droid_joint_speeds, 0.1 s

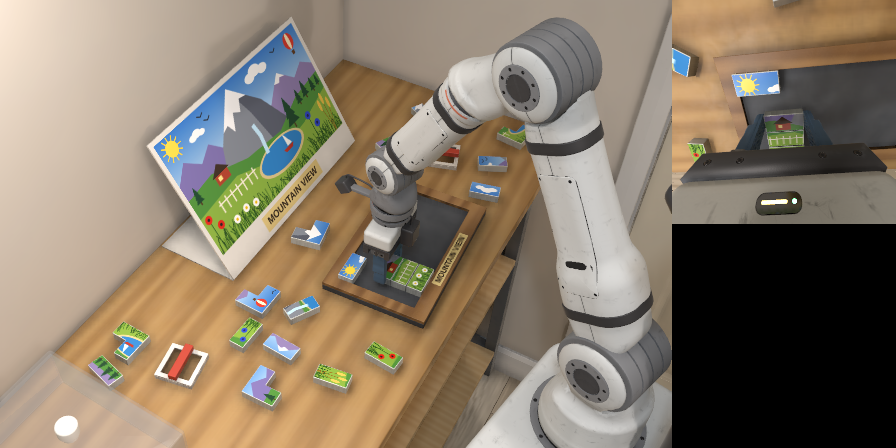R joints 7 23 126 0 31 -21, 469 -49 35, 0 0 -100, 24 -97 0, 54. Torso joints 493. Base. Camera -88 724 1136, 45 -52 -73, -75 -66 0

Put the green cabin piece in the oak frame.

[-0.01, 0.00, -0.01, -0.03, 0.01, 0.03, 0.39, 0.000, 0.000, 0.000, 0.00]
